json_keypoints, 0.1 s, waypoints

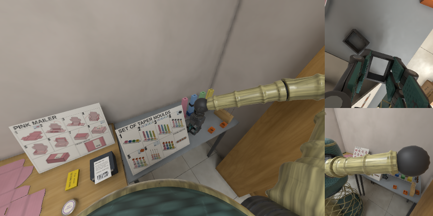R 568 -303 85, 1 0 -100, -86 -52 -1, 37. Base. Camera 133 -13 721, 73 -11 -67, -15 -99 0
{"arm": {"points": [567.0, -303.8, 205.5, 592.1, -288.7, 85.7, 543.5, -318.0, 85.3]}, "base": [0.0, 0.0, 0.000]}

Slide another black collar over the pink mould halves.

{"arm": {"points": [611.2, -300.8, 274.7, 633.4, -289.2, 154.6, 588.2, -312.9, 154.8]}, "base": [0.0, 0.0, 0.001]}
